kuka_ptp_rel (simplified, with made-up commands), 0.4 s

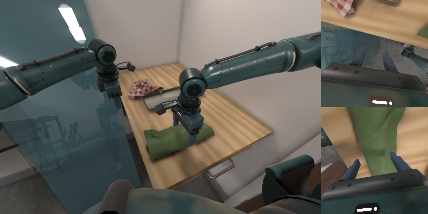R joints 116 47 -122 126 98 -71 -25, 357 -178 872, 0 -1 -100, 99 15 0, 88. L joints 91 14 -86 73 83 -92 -23, 554 41 915, 13 2 -99, -98 -14 -13, 49. Torso joints 315. Base. Head -16 42. Camera 110 -23 1250, 72 -20 -67, -27 -96 0

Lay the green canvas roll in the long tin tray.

R: PTP_REL {A1 -1.34, A2 -0.29, A3 -0.61, A4 -0.10, A5 -1.68, A6 0.97, A7 0.56}
R: GRIP(85.2)
